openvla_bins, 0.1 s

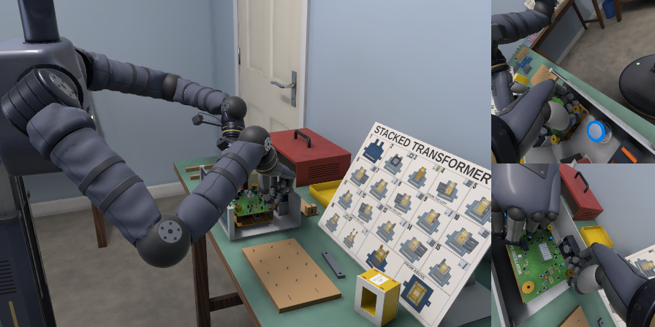R 67 100 1125, 1 93 36, 56 -30 77, 8, tips 12 35 124, 24 59 124, 6 57 124, -10 40 58, -21 40 53. L -51 67 1211, 2 93 37, 6 -37 93, 8, tips 15 -35 123, 23 -60 125, 6 -55 123, -10 -41 58, -21 -40 52. Base. Camera 1397, -2 -93 -37

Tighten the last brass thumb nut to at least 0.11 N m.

128 128 127 129 146 135 0 128 127 129 128 127 127 128 128 128 128 129 127 128 128 128 128 128 128 128 146 136 0 128 128 128 128 129 128 128 128 128 128 128 128 128 128 128 128 128 128
